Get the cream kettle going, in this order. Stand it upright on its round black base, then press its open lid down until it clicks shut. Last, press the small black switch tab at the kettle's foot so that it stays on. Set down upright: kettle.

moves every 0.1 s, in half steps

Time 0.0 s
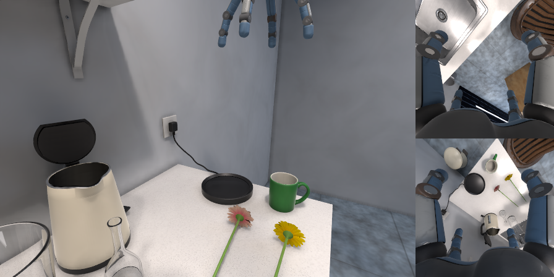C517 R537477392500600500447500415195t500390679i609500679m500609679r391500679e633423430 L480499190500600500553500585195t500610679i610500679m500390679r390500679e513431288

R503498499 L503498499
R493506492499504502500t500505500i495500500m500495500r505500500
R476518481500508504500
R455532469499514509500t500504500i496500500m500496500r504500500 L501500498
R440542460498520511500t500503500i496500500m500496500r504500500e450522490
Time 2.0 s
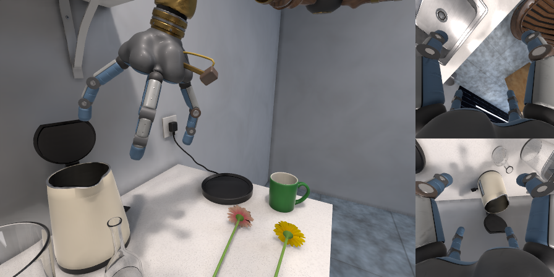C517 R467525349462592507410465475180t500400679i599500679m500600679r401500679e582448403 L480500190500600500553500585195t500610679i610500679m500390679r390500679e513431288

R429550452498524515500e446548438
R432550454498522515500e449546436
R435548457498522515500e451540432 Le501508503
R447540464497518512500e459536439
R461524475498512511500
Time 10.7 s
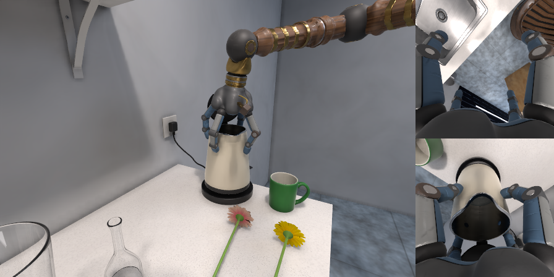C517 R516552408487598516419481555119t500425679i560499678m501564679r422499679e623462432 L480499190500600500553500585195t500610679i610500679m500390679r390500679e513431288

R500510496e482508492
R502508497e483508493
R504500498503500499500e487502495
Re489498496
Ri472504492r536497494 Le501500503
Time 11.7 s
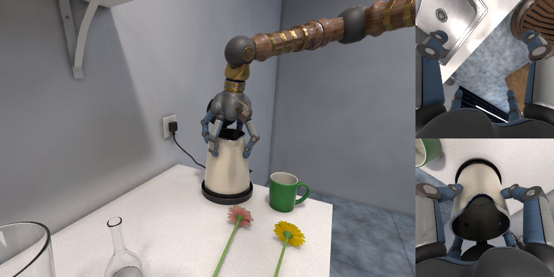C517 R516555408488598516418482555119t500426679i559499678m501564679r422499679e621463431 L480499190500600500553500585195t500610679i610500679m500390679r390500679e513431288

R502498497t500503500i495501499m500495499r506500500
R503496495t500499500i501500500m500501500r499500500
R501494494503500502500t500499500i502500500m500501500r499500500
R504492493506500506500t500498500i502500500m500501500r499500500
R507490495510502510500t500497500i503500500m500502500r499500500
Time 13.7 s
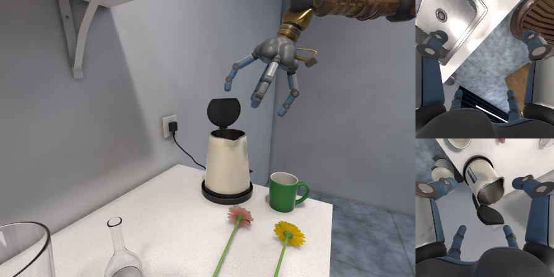C517 R539517409458591505411458518160t500410679i590499679m500590679r410500679e667447440 L480499190500600500552500585195t500610679i610500679m500390679r390500679e513431288

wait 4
R502498497
hold
R502498497
hold
hold
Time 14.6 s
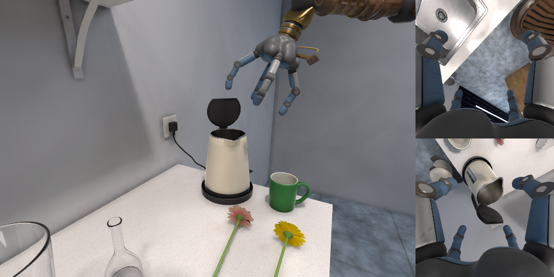C517 R540516409458590504411458518160t500410679i590499679m500590679r410500679e668447440 L480499190500600500553500585195t500610679i610500679m500390679r390500679e513431288

Rt500501500
Rt500517506i494501504m500494504r506501504
Rt500549509i475503510m499474510r526502510
Rt500577501i460505511m499460511r540503511
Rt500590480i455504507m499455507r545503507
Rt500568473i468503502
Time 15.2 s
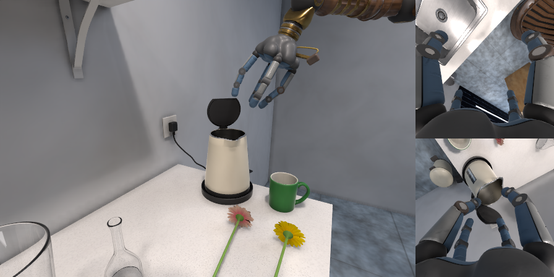C517 R540516409458590504411458517046t500490682i556504691m499556691r444503691e668447440 L480499190500600500553500585195t500610679i610500679m500390679r390500679e513431288

Rt500537479i483501500m500483500
Rt500512492i491501499m500491499r510500499
Rt500501499i491499496m500490496r509499496
Rt500492506i488497482m500488482r511498482
Rt500487509i492496460m501493460r507497460
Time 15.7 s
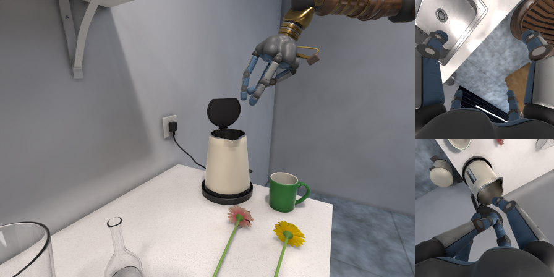C517 R540516409458590504411458517000t500524664i529504684m499529685r471503684e668447440 L480499190500600500553500585195t500610679i610500679m500390679r390500679e513431288

Rt500482512i505496450m501504450r495497450
Ri511498463m501498459r489498463
Rm500498476
Rt500491505i505500494m500504492r495500494
Rm500504496
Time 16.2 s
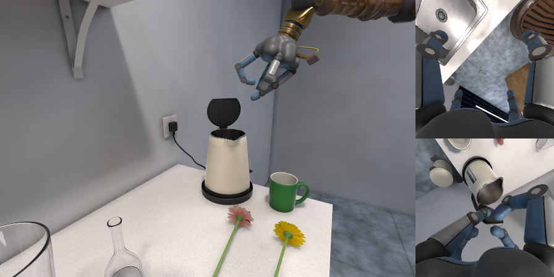C517 R540516409458590504411458517008t500505676i533500633m500532635r466500633e668447440 L480499190500600500553500585195t500610679i610500679m500390679r390500679e513431288

R500498500
R488494516
R476488537e479494500
R462482561500502500500
R452480574
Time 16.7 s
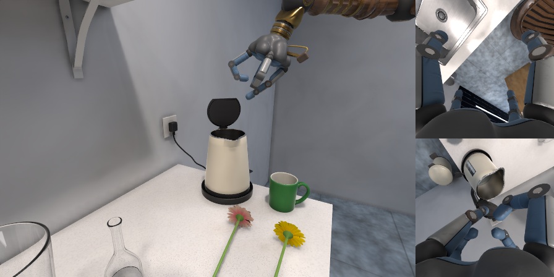C517 R535514417458591504411458518015t500500679i534500632m500534632r466500632e666446440 L480499190500600500553500585195t500610679i610500679m500390679r390500679e513431288

R451498569e456510500
R455518553
R471534522503502499500
R484542488501502498500
R497532457500500496500
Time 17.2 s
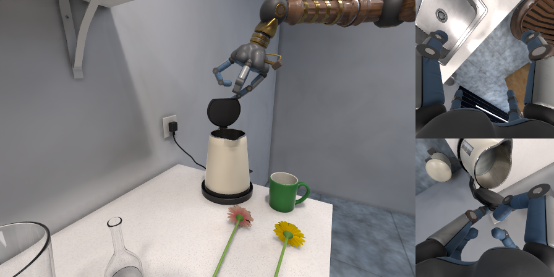C517 R524520428459591504411459519015t500500679i534500632m500534632r466500632e657451440 L480499190500600500553500585195t500610679i610500679m500390679r390500679e513431288

R507518440501500491500e467496497
R510516434500500484500e447482492
R507524437498500476500e428482488
R501538443497500470500
R499548451497500470500
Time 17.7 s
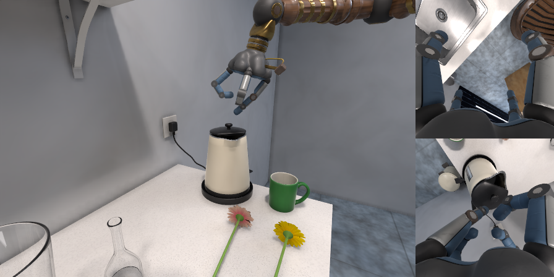C517 R526528412476597503405476519015t500500679i534500632m500534632r466500632e643448438 L480499190500600500552500585195t500610679i610500679m500390679r390500679e513431288

R501548463498500476500
R503540474498500483500
R508532486499500490500
R513528494e488514497
R513526498e496514500
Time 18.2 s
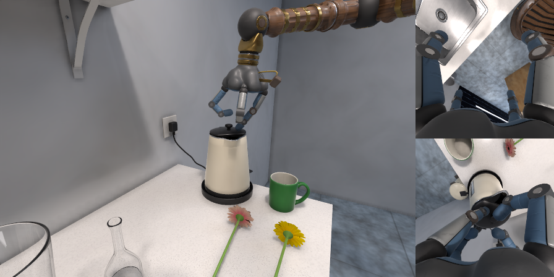C517 R527538406490599501402490520013t500502677i534500632m500535632r466500632e633451436 L480499190500600500553500585195t500610679i610500679m500390679r390500679e513431288

R509528501t500497502e496516500
R504526500t500493504
Rt500491505
hold
Rt500488507
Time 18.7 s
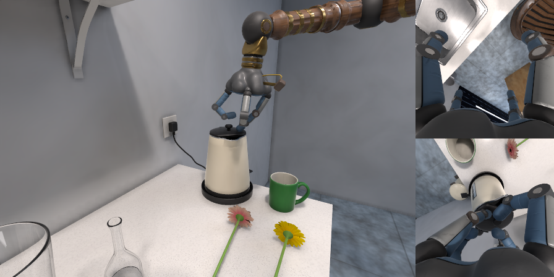C517 R529540405489599501403489519005t500510672i534500632m500535632r466500632e634452436 L480499190500600500552500585195t500610679i610500679m500390679r390500679e513431288

Rt500487508
R498498503501500503500t500484510
R500474507500500507500t500482511
R514458520500498516500t500481510
R529450533498496524500t500491504
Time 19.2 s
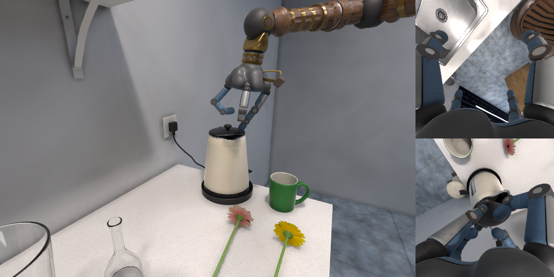C517 R528536407483599501403483519022t500493682i534500632m500535632r466500632e640451437 L479500190500600500553500585195t500610679i610500679m500390679r390500679e513431288

R548468553494494531500t500504498e616518519 L509496496
R558496568492492534500t500509496
R558524575492492534500t500508496 L503498499
R551544571492492534500e630598492
R536570553494494526500e591590486
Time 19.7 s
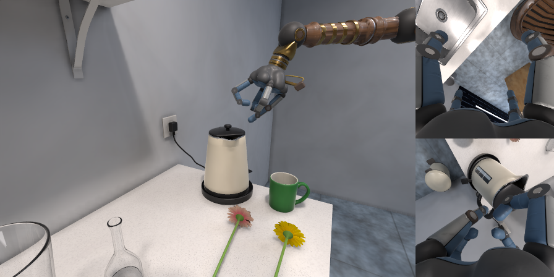C517 R541537425455589493411456514015t500500679i534500632m500535632r466500632e677465440 L480499190500600500552500585195t500610679i610500679m500390679r390500679e513431288

R520590530497496517500 L499502497
R505600507
R499602495501500503500e490566490
R496600491e483558490
R496594491e481556489
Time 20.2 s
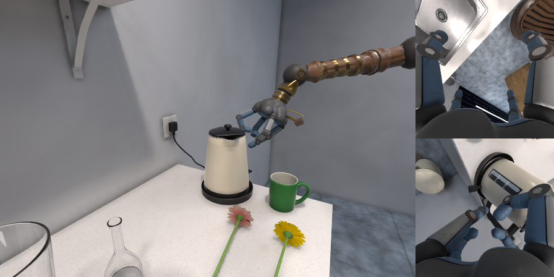C517 R542564429448585490415449513015t500500679i534500632m500535632r466500632e682485436 L480499190500600500553500585195t500610679i610500679m500390679r390500679e513431288

R498574492e480544491
R499550495
R500526496
hold
L500500496
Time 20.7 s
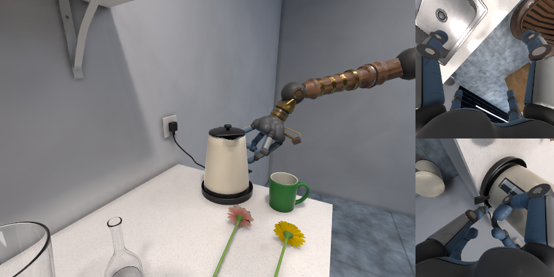C517 R542576428448585490415449513015t500500679i534500632m500535632r466500632e681493434 L480499190500600500553500585195t500610679i610500679m500390679r390500679e513431288

hold
R501498498
hold
hold
R498498499
hold
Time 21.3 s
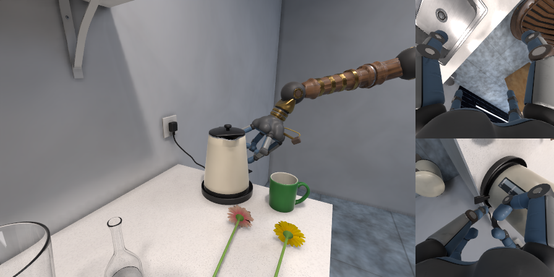C517 R542576428448585490415449513015t500500679i534500632m500535632r466500632e680493434 L480499190500600500553500585195t500610679i610500679m500390679r390500679e513431288

hold
hold
R500518496
R499536495500502500500
R499538495
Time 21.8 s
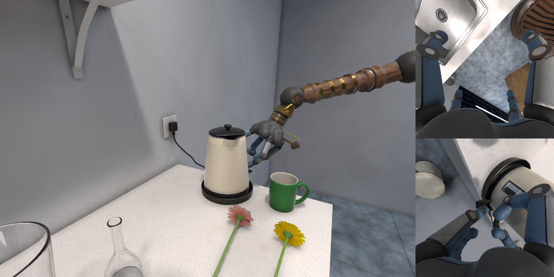C517 R541581428448585490415449514015t500500679i534500632m500535632r466500632e680495433 L480499190500600500553500585195t500610679i610500679m500390679r390500679e513431288

R501530498500502500500e488514497
R501524498
R501520498
R502516497
hold
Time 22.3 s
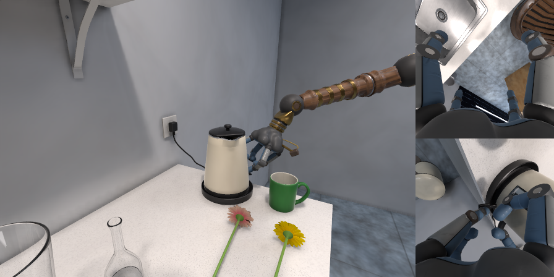C517 R541587428448585491415449515012t500503677i534500632m500535632r466500632e679499432 L480499190500600500553500585195t500610679i610500679m500390679r390500679e513431288

Rt500496502
Rt500495503
R501496498t500494503
R502476501
R506452501t500494503
R520430498t500499501
